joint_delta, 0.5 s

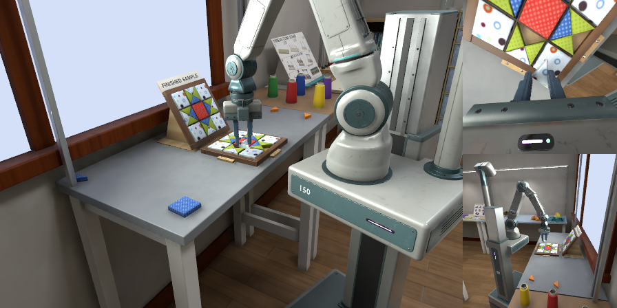R joints 68 17 -10 134 7 29 43, 139 -339 908, 1 0 -100, -80 59 0, 27. Torso joints 516. Base. Camera 760 398 1300, -56 -72 -41, -78 63 -4

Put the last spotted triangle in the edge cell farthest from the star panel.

R549513402525572474635473 B500500500
